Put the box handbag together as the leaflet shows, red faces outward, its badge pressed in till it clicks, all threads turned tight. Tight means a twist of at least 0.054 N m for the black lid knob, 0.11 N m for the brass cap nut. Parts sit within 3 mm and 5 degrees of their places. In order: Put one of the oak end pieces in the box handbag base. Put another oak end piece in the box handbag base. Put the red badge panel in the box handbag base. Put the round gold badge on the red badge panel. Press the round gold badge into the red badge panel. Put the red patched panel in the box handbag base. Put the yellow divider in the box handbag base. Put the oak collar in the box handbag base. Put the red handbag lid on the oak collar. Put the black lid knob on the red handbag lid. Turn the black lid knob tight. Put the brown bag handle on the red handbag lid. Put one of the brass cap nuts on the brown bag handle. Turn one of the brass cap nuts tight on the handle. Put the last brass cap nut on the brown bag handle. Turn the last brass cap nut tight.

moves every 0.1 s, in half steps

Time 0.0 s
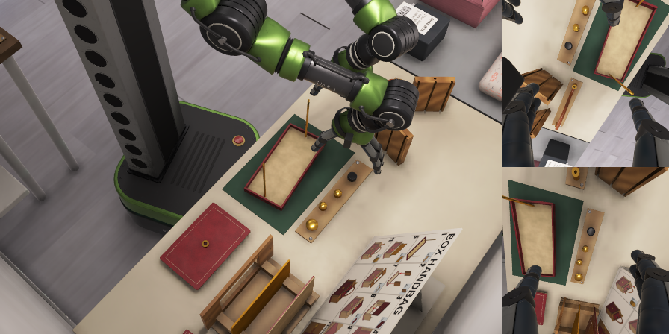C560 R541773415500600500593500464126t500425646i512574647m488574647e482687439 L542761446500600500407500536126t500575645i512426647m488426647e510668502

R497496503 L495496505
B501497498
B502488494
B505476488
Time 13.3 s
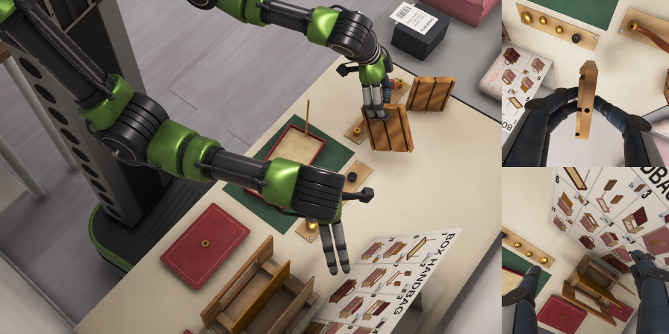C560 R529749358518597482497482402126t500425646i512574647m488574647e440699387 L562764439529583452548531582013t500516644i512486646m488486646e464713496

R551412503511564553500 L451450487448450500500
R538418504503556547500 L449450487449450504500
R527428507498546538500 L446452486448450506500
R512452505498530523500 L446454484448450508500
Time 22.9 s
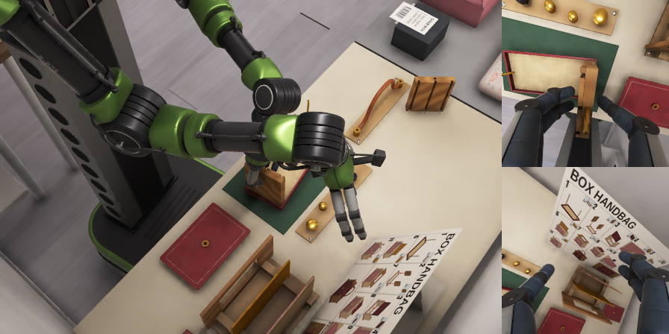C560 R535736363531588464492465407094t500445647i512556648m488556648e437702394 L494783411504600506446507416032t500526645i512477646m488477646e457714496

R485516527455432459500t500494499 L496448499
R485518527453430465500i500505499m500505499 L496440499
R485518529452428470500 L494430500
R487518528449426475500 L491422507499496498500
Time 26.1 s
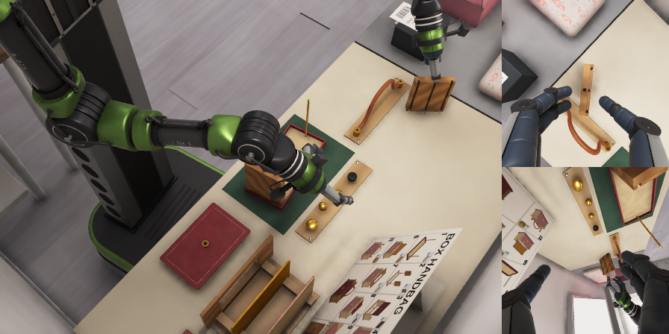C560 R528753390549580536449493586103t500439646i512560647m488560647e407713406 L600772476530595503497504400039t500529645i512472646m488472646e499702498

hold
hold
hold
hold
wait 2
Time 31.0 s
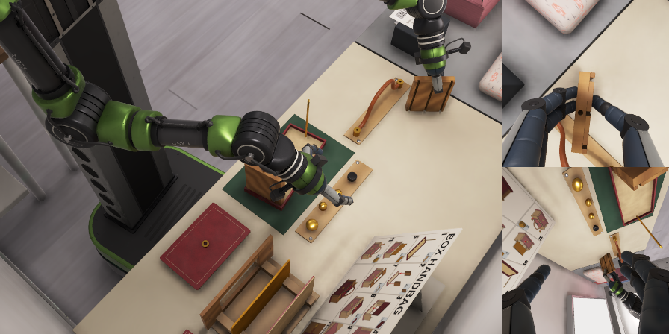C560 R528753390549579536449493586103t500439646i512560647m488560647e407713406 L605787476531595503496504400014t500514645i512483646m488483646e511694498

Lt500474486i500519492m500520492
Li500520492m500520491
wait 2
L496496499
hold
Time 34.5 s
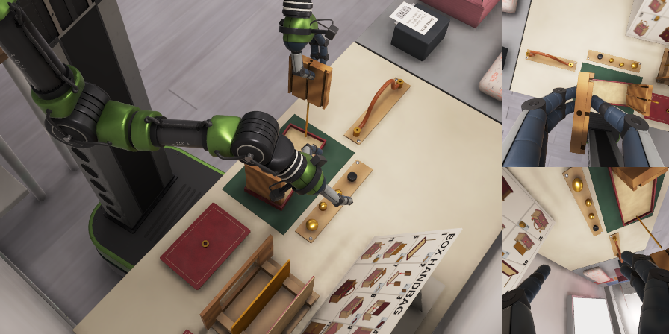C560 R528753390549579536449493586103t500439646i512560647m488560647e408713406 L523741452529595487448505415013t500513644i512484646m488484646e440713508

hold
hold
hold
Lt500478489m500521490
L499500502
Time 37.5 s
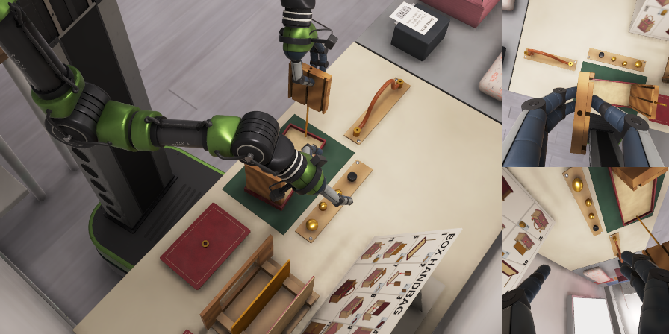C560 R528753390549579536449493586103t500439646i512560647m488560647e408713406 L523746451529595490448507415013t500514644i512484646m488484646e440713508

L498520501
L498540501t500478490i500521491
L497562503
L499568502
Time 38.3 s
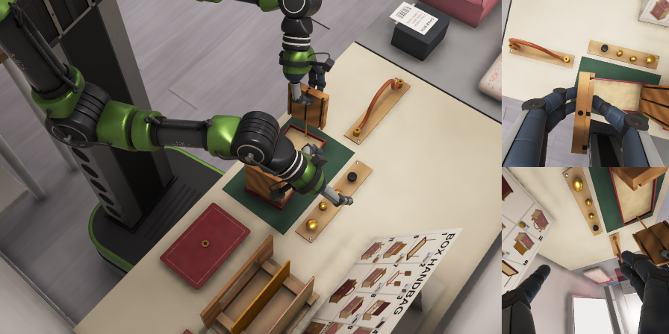C560 R528753390549579536449493586103t500439646i512560647m488560647e408713406 L523765451529595490448507415013t500514645i512484646m488484646e438712510

L498574501
L498572501
L496570501
L496564501
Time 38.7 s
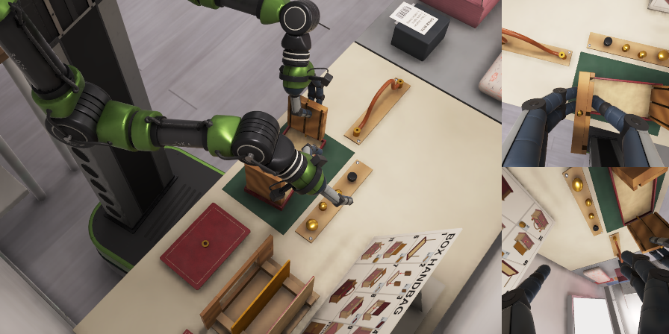C560 R528753390549579536449493586103t500439646i512560647m488560647e408713406 L523777451529595490448507415013t500514645i512484646m488484646e438712509

L496550501
L496532501
L498520501
L498514501
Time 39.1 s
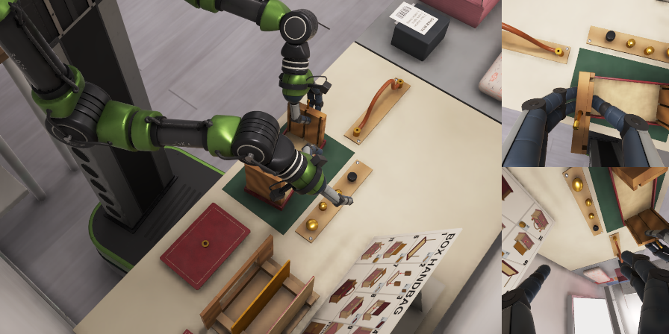C560 R528753390549579536449493586103t500439646i512560647m488560647e408713406 L523783451529595490448507415013t500514645i512484646m488484646e439712509

hold
hold
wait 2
Rt500498499i500503499m500503499
Rt500487497i500514497m500514497
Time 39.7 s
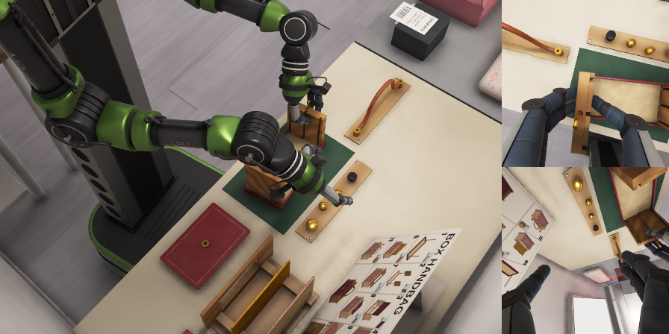C560 R528753390549579536449493586104t500438646i512560647m488560647e408713406 L523784451529595489448507415013t500514645i512484646m488484646e439713509

Rt500473491i500529491m500529491
Rt500465484i500535485m500535485
Rt500474486i500526486m500526486
Rt500484489i500516489m500516489
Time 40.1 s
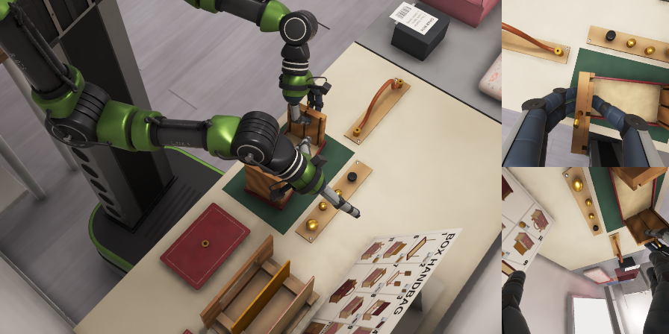C560 R528753390549579536449493586126t500404632i512595634m488595634e408713406 L523784451530595489448507415013t500514645i512484646m488484646e439713509

hold
hold
hold
Rt500509507i500490506m500490506 Lt500488496i500511496m500511496
Rt500513509i500487508m500487508 Lt500499500i500501500m500501500
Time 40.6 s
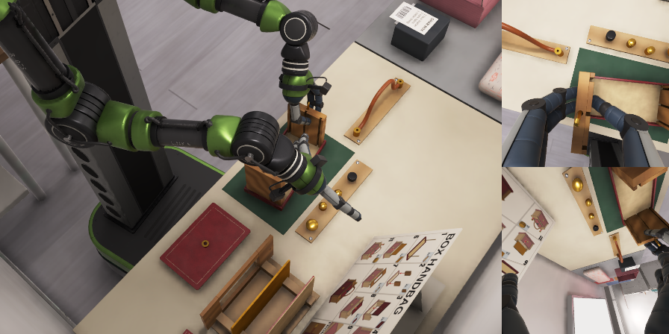C560 R528753390549579536449493586126t500403631i512596633m488596633e408713406 L523784451530595489448507415014t500515645i512484646m488484646e439713509

Rt500512508i500487508m500487508 Lt500501500i500499500m500499500
Rt500508506i500489508m500489508 Lt500503500i500498500m500498500
Rt500506504i500495504m500495504 Lt500503500i500497500m500497500
Rt500506504i500495504m500495504 L498500501t500508500i500494500m500494500
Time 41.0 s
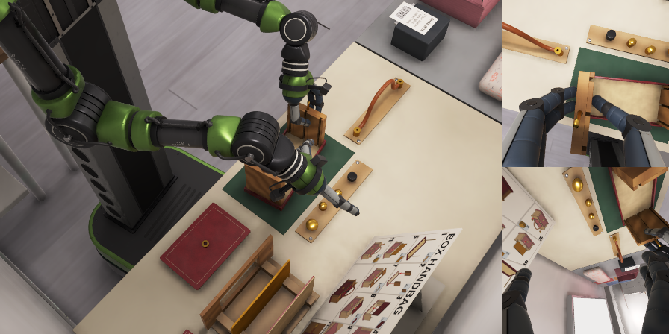C560 R528753390549579536449493586126t500413639i512585640m488585640e408713406 L523784451529595490448507415019t500517645i512481646m488481646e439713509

Rt500505503i500496502m500496502 Li500494500m500494500
Rt500510505i500492504m500492504 Li500497500m500497500
Rt500501501i500498501m500498501
Rt500498499 Lt500501500
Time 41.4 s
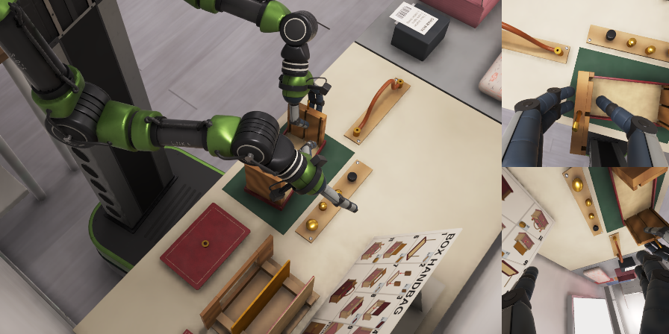C560 R528753390549579536449493586126t500420643i512579643m488579643e408713406 L523784451529595490448507415031t500524645i512476646m488476646e439713509

Ri500502499m500502499
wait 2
L498498501
L494488502
L488472503
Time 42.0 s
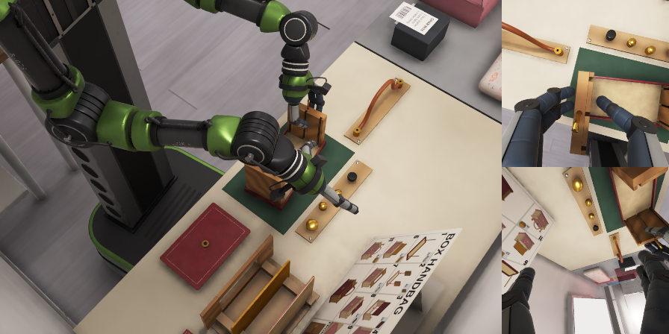C560 R528753390549579536449493586126t500417641i512581643m488581643e408713406 L523784451529595490448507415031t500525645i512476646m488476646e439713509

L483454505
L481444507
L481440507
L481440507
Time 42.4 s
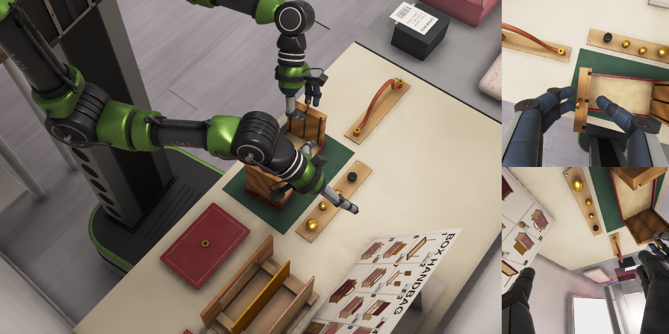C560 R528753390549579536449493586126t500417641i512581643m488581643e408713406 L520776452530595490448507415031t500525645i512476646m488476646e436712511

L483450505
L488468503
hold
hold
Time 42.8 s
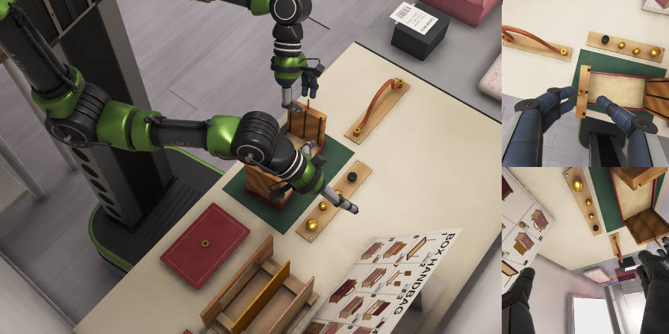C560 R528753390549579536449493586126t500417641i512581643m488581643e408713406 L518769453529595490448507415031t500525645i512476646m488476646e433711512

hold
R498500501 L498500501
R498510501e500510500 L498510501e502510499
R498526501e500528500 L498526501e502528499
R498544501e500544500 L498544501e502544499
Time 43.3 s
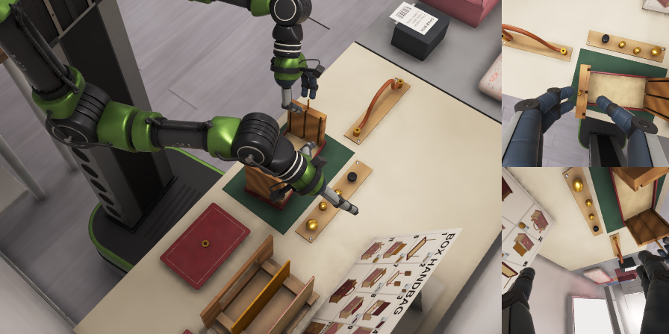C560 R528754390549579536449493586126t500417641i512581643m488581643e408714406 L518771453529595490448507415031t500525645i512476646m488476646e433713512

R498556501e500552500 L498556501e502554499
R498556501e500554500 L498558501e502556499
R498546501e500554500 L498548501e500554500
R498528501 L498528501
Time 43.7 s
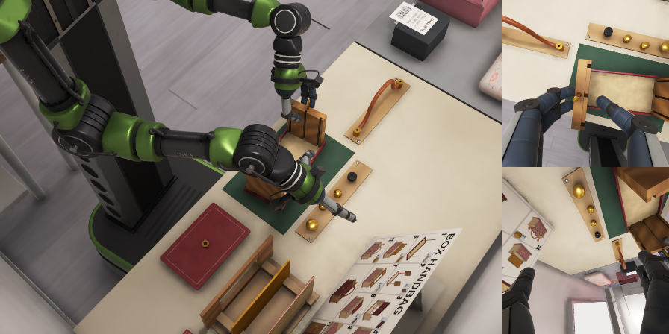C560 R528762390549579536449493586126t500417641i512581643m488581643e408723406 L518779453529595490448507415031t500525645i512476646m488476646e434721512

hold
hold
hold
R483484499493494506500 L509494495502512491500t500497500i500502500m500502500
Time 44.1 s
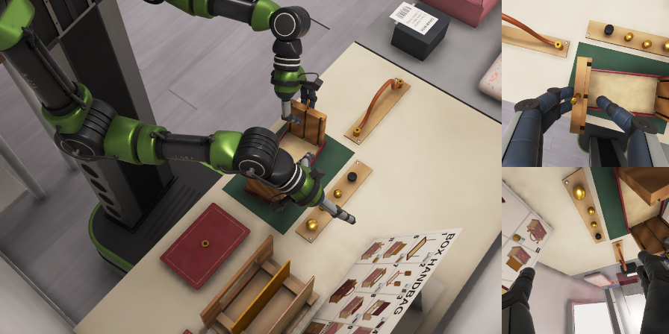C560 R528765390549580536449493586126t500417641i512581643m488581643e408725406 L518782453529595490448507415031t500525645i512476646m488476646e433724512

R465468495485490513500 L522486490503528482500t500497499
R433460490479484520500 L531474483504548470500t500489496i500508498m500508498
R403464486477482523500 L533464483506562461500t500497500i500502500m500501500
R377476482477482523500 L523454485507570457500t500492498i500507498m500506498
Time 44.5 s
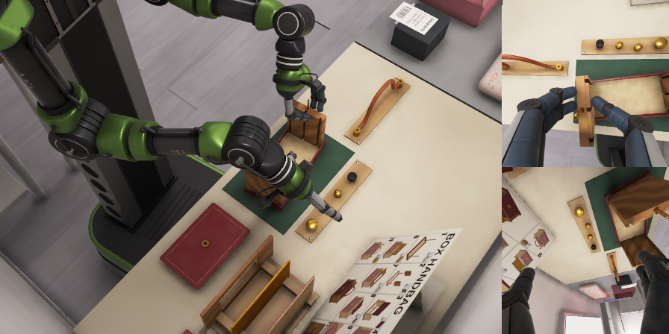C560 R517759388537588530442497582126t500417641i512581643m488581643e404726406 L523777450541589482429519432020t500518644i512480646m488481645e435724511

R364488480477484521500 L508448492508574454500t500487495i500512496m500511497
R357504478479486520500 L491446496507576452500t500505502i500498501m500498501
R357516478481486520500 L480444502507576452500
R361532479483486519500 L471446502507576452500
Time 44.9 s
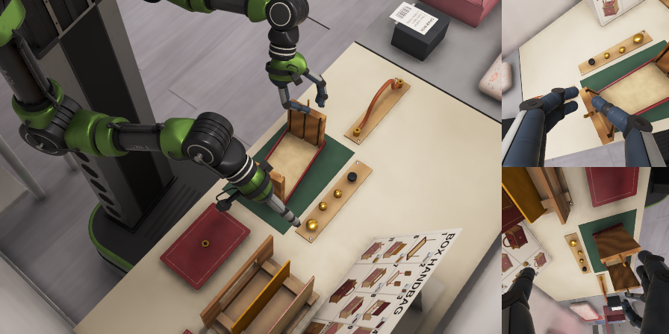C560 R494760384525594522436499577126t500417641i512581643m488581643e390726410 L523768449553577465416543467021t500519645i512481646m488481646e432723513

R366544479483486519500 L465450501507576452500
R372558482482488517500 L462456498507576452500
R379572482480488518500 L462464492507576452500
R390588485480488518500 L466474482507576452500
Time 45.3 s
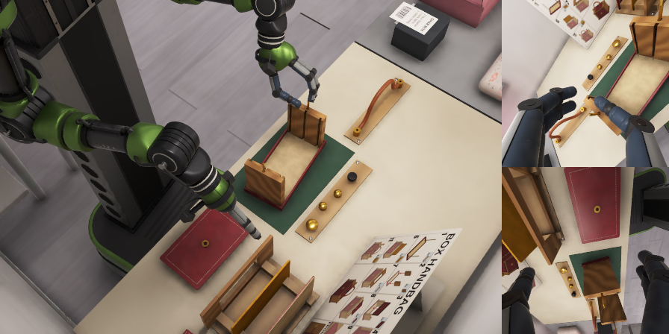C560 R473770381514598513431500572126t500417641i512581643m488581643e374724417 L517761448553565445424565505025t500522646i512479646m488480646e425721516

R403602488482488517500 L474486472507576450500
R423614490482488517500 L486502456507576452500
R442620491484488517500 L496516447508574454500
R461612494485490514500 L507526442505566459500
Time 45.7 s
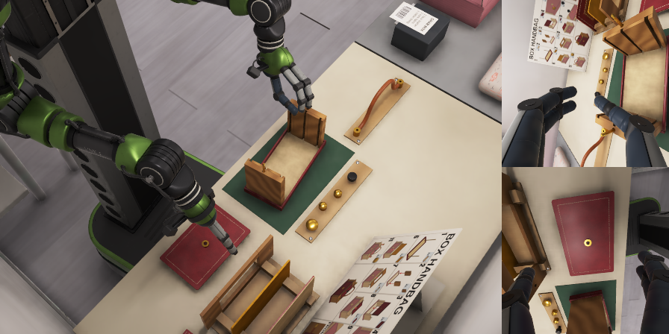C560 R460789379504600504426500567126t500417641i512581643m488581643e366721421 L514761440541555427453581534025t500522646i512479646m488480646e425720518

R476594496489492511500 L510528447505552467500
R485560500 L510520462502534479500
R492530500
L500502494
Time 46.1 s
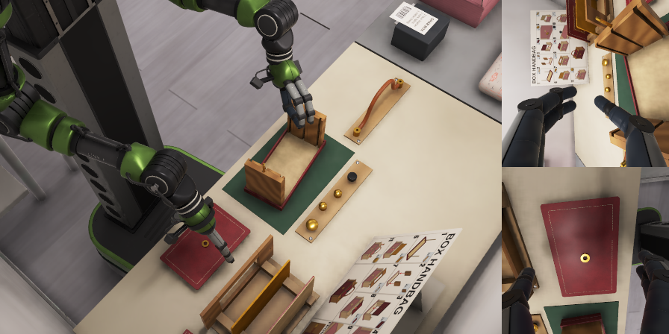C560 R458799378500600501424500565126t500417641i512581643m488581643e366721420 L516764434533551421471585543025t500522646i512479646m488480646e430722517

hold
hold
hold
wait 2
R502500501 L502500501
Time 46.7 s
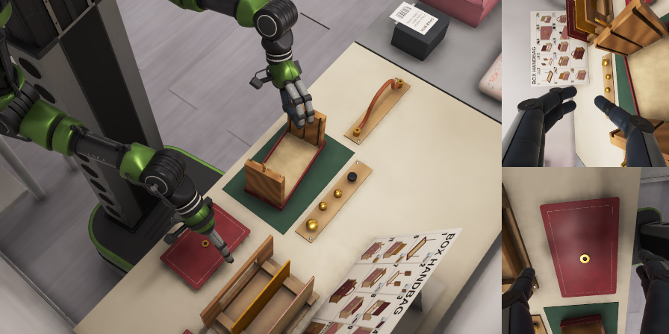C560 R457799378500600500424500565126t500417641i512581643m488581643e366721420 L516764434533551420471585543025t500522646i512479646m488480646e430722517

hold
hold
hold
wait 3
R500512500
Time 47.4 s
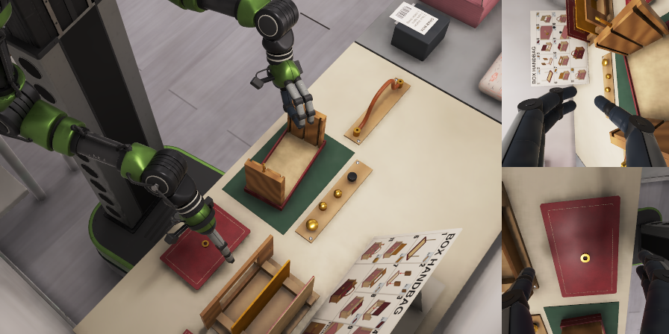C560 R458799378500600500424500565126t500417641i512581643m488581643e366722419 L516764434533551421471585543025t500522646i512479646m488480646e430722517

R501524502499498498500
R501532502
R499534502
R498532501
